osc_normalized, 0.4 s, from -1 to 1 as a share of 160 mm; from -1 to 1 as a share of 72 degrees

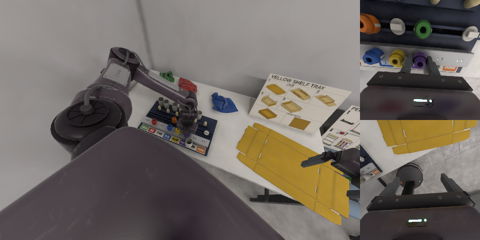R 451 -240 1140, 0 0 -100, 0 -100 0, 110. L 376 256 859, 0 0 -100, 35 -94 0, 37. Base. Head 44 57. Camera 104 48 1541, 39 38 -84, 69 -72 0

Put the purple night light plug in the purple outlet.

[0.000, 0.000, 0.000, 0.000, 0.000, 0.000, -1.00, 0.002, 0.000, -0.014, 0.000, 0.000, 0.000, 1.00, 0.000, 0.000, 0.000, 0.000, 0.000]
